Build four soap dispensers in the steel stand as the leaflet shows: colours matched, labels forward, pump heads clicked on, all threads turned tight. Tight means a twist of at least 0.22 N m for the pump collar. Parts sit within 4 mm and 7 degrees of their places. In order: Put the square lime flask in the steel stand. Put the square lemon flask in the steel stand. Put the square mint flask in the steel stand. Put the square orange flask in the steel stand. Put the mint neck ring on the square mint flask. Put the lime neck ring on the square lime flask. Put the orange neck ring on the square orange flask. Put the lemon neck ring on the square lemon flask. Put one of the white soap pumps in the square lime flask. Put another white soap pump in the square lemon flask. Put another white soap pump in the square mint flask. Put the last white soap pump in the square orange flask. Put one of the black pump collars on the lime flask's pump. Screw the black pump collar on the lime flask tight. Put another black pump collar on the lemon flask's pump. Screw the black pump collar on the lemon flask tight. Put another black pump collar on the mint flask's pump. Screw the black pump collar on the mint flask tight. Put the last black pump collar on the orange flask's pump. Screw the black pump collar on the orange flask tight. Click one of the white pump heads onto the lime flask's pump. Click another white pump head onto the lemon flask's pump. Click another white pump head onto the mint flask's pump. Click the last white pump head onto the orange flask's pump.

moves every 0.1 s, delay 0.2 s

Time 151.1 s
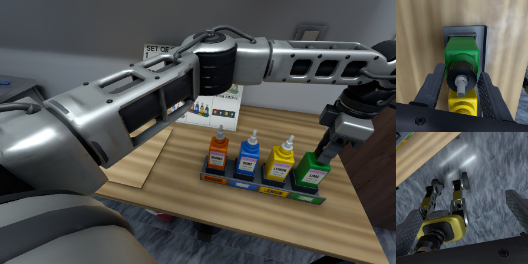C541 R583510251500600500580500440110e605487190 L577582320500600500453500412044e505528322 E537542

L500500500500500500485
hold
hold
hold
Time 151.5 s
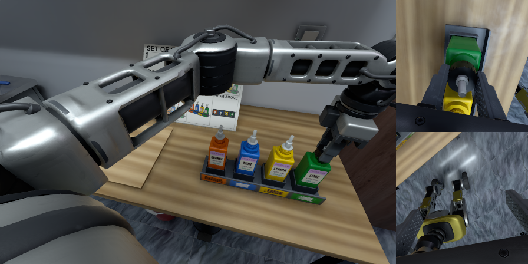C541 R583510251500600500580500440110e605487190 L577582320500600500465500406034e505528321 E537542

L500500500500502500500
L500500500500519500500
L500500500500540500500
L500500500500551500500
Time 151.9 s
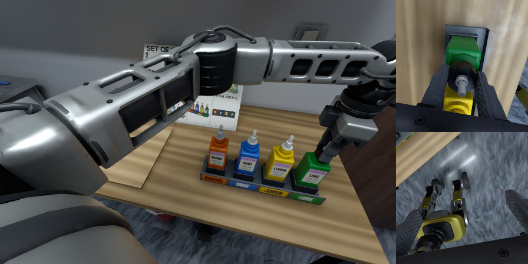C541 R583510251500600500580500440110e605487190 L577582320500600500460500408034e505528321 E537542

L500501500500553500500
L500501500500554500500
L500501500500554501500
L500501500500554501500
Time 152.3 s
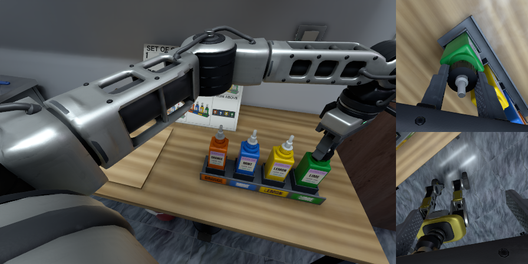C541 R583510251500600500580500440110e605487190 L577582320501600500408501461034e504528322 E537542

L499501499500554501500
L499501500500553501500
L499501500500553501500
L499501500500554501500
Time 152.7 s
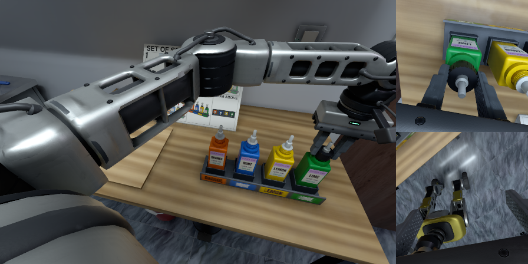C541 R583510251500600500580500440110e605487190 L577582319500600501409500542034e505528322 E537542

L499501500500554501500
L500501501500553501500
L500501501500554500500
L500501500500554500500
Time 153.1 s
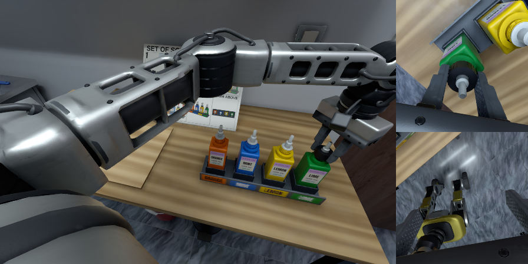C541 R583510251500600500580500440110e605487190 L577582319500600500459500591034e505529322 E537542

L499501500500554500500
L500501500500554501500
L500501500500553501500
L500501500500553501500
